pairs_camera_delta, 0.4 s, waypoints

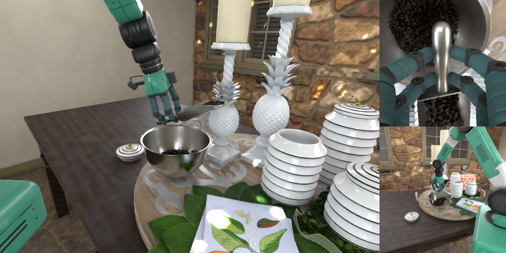R -57 -29 644, 28 83 49, 17 -55 82, 15, tips 18 -16 146, 18 15 146, -18 12 146, -18 -14 146. Camera 449, 3 -93 -37

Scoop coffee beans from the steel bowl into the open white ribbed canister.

position x=+89 y=-3 z=-20 rotation rx=+2.4 ry=+0.2 rz=+2.3 grip=-15 thumb thumb_x=+0 thumb_y=+23 thumb_z=-12 index index_x=+0 index_y=-36 index_z=-20 middle middle_x=+0 middle_y=-30 middle_z=-16 ring ring_x=+0 ring_y=+34 ring_z=-19
